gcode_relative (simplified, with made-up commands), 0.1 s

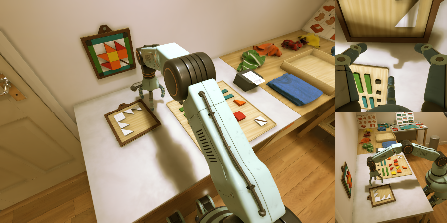R 610 2 67, -8 0 -100, 93 -37 -7, 113, tips 0 -66 147, 55 32 147, -55 32 147. Base. Camera 45 177 664, 58 -27 -77, -43 -90 0

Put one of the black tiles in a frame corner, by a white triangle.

G91 G1 X-8.8 Y-26.6 Z0.4 A0.5 B1.6 C4.6 S97.3
M100 (thumb) 0.0 2.8 0.1
M100 (index) -4.6 -2.0 0.7
M100 (middle) 4.3 -2.9 0.7
